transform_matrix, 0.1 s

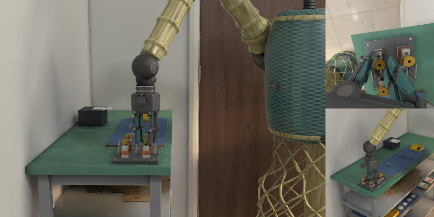R 746 73 75, 0 1 -100, 67 -74 -1, 33. Camera 1219 1398 394, -37 -92 -16, -93 37 0
matrix: 0.743 0.670 -0.003 0.746 0.670 -0.743 0.006 0.073 0.002 -0.006 -1.000 0.075; gripper: 0.033

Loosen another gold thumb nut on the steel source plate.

matrix: 0.742 0.670 -0.003 0.746 0.670 -0.742 0.006 0.073 0.002 -0.006 -1.000 0.075; gripper: 0.014
